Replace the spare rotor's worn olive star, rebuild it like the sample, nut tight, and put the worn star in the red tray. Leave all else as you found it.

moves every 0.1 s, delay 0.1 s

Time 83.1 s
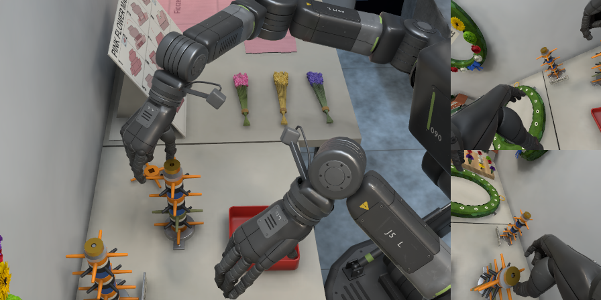C545 R463691425500600500432501427037t511508625i515577626m506543574r491540566l479539560e522657507 L510682367500600500593500537096t515512623i521394624m504394625r487393622l472396602e591672338

R507498476t502510499
R521498483t504506500
R525498499t505502500
R520498514t504498501
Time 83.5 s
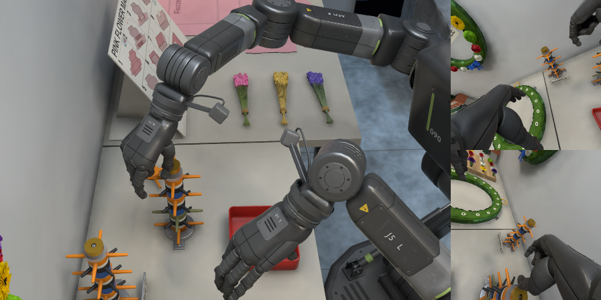C545 R467691416500600501432500427025t511520623i515577626m506543574r491540566l479539560e522657500 L510682367500600500593500538096t515512623i521394624m504394625r487393622l472396602e591672337

R510499522t503495501
R500500524t500492501
R491501521t497490501
R483501516t492491501
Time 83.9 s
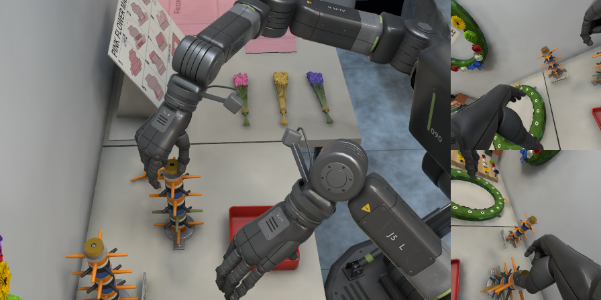C545 R471690422500600500432500427026t523519624i515577626m506543574r491540566l479539560e523656509 L511682366500600500593500538096t515512623i521394624m504394625r487393622l472396602e591672337

R478500508t488496500
R478500497t488504500
R484500484t492509499
R494499475t498509500e501499471
